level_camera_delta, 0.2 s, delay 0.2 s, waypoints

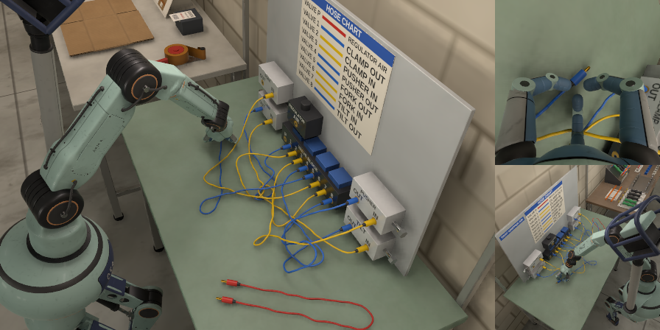R -93 1081 1269, 3 81 58, 89 -28 36, 22, tips 0 -19 133, 16 9 132, -16 10 133. Base. Camera 1105, 0 70 72, 100 0 0

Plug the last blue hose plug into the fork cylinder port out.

R499514505500500499499t500501499i500500500m500500500 B500500500
